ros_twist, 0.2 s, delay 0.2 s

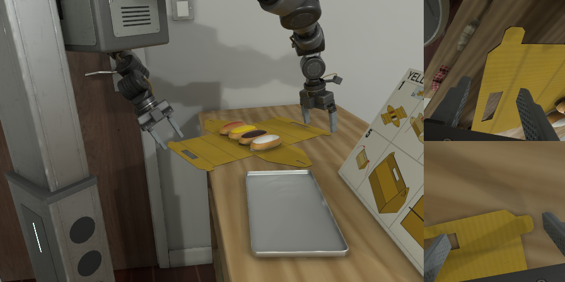R 682 -292 29, 21 -7 -98, -34 -94 0, 110. L 291 28 32, 25 -45 -86, 86 -31 40, 56. Base. Camera -428 -773 422, 70 62 -35, 64 -76 -5

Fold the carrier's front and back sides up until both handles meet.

right_twist: {linear: {x: 0.000, y: 0.000, z: 0.000}, angular: {x: 0.00, y: 0.00, z: 0.00}}
right_gripper: {position: 0.110}
left_twist: {linear: {x: 0.000, y: 0.000, z: 0.000}, angular: {x: 0.00, y: 0.00, z: 0.00}}
left_gripper: {position: 0.056}
cmd_vel: {linear: {x: 0.000, y: 0.000}, angular: {z: 0.00}}
